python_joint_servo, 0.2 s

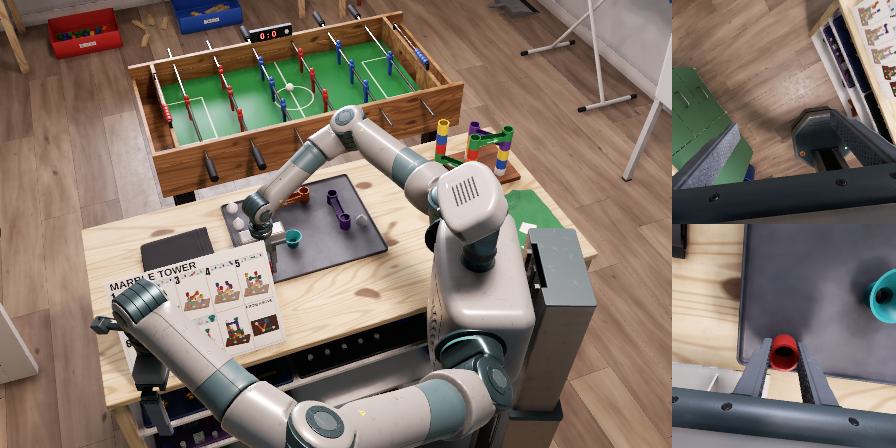R joints 83 60 -109 98 -98 66 109, 567 -423 30, 0 0 -100, -93 -37 0, 34. L joints 131 36 -113 81 121 -98 41, 628 272 501, 0 0 -100, 0 -100 0, 128. Torso joints 736. Base. Camera 295 916 1610, 3 -70 -72, -100 -3 -2
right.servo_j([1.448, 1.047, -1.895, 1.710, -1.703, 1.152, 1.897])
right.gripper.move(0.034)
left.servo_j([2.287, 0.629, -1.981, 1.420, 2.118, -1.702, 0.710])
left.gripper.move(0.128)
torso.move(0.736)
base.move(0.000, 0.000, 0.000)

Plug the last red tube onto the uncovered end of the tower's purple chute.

right.servo_j([1.468, 1.058, -1.887, 1.727, -1.693, 1.177, 1.898])
right.gripper.move(0.024)
left.servo_j([2.287, 0.629, -1.981, 1.421, 2.118, -1.702, 0.710])
